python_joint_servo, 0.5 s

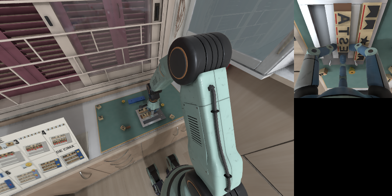R joints 3 23 115 0 31 27, 415 -27 44, 0 -1 -100, 87 -50 1, 31, tips 0 -26 147, 21 13 146, -17 10 145. Torso joints 188. Base. Camera 49 179 685, 60 -26 -75, -40 -92 0
arm.servo_j([0.055, 0.410, 2.002, 0.003, 0.540, 0.467])
arm.gripper.move(0.031)
arm.move_thumb(0.000, -0.026, 0.147)
arm.move_index(0.021, 0.013, 0.146)
arm.move_middle(-0.017, 0.010, 0.145)
torso.move(0.188)
base.move(0.000, 0.000, 0.000)

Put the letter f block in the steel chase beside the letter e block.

arm.servo_j([0.100, 0.308, 2.039, 0.015, 0.605, 0.708])
arm.gripper.move(0.041)
arm.move_thumb(0.000, -0.029, 0.146)
arm.move_index(0.025, 0.015, 0.147)
arm.move_middle(-0.024, 0.014, 0.146)
